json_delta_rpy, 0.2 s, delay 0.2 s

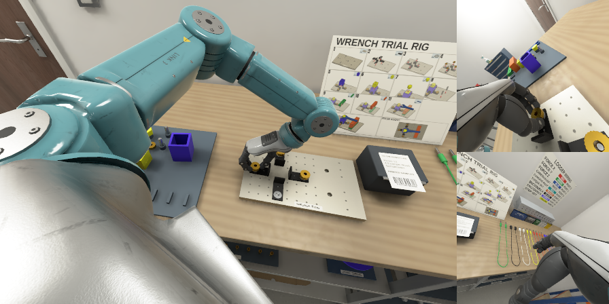R 538 -279 344, 0 1 -100, 100 0 0, 96, tips 15 -12 123, 21 106 124, 4 106 125. L 395 279 40, -5 3 -100, 77 -63 -6, 19, tips 15 -30 124, 25 -64 125, 5 -63 125. Base. Head 50 50. Camera 106 59 517, 42 49 -76, 76 -65 0

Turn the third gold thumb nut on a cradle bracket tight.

{"left": {"position": {"x": 0.8, "y": 0.1, "z": 1.1}, "rotation": {"roll": 0.1, "pitch": 0.0, "yaw": 2.9}, "grip": 0.23, "thumb": {"thumb_x": -0.1, "thumb_y": 3.9, "thumb_z": 1.0}, "index": {"index_x": 0.4, "index_y": -2.2, "index_z": 0.6}, "middle": {"middle_x": 0.0, "middle_y": -2.0, "middle_z": 0.5}}}
